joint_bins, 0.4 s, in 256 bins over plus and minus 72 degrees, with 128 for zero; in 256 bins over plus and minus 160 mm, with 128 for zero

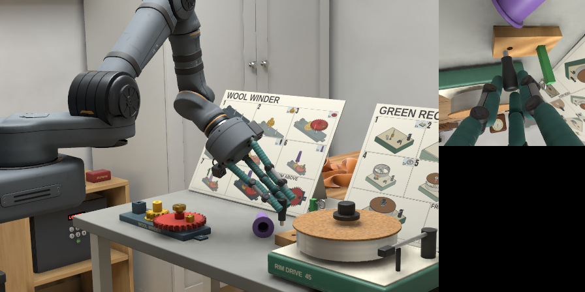R joints 36 -54 44 123 -90 60 118, 530 -214 94, 16 -73 -66, 77 51 -37, 24. Torso joints 750. Base. Camera -551 -1209 482, 66 73 -18, 74 -68 -2

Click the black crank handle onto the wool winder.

119 106 118 147 138 127 141 36 128 128 128 128
